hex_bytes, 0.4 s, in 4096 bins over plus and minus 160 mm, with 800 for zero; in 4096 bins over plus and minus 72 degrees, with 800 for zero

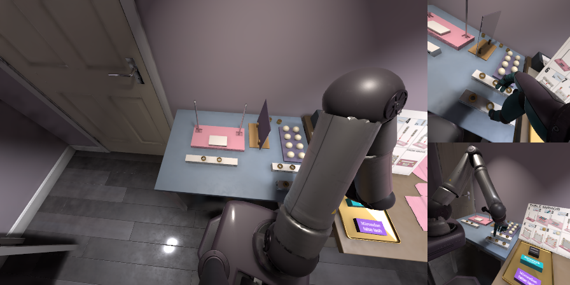R 394 646 219, -24 97 0, 6 1 100, 52, tips 14 13 124, 24 80 126, 6 80 126, -10 40 66, -22 39 59. Base. Camera 745, 0 85 53, 100 0 0

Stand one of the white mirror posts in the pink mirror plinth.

78D7EE8BA8007FE7F7750800800800800800800800800800800800800800800800800800800
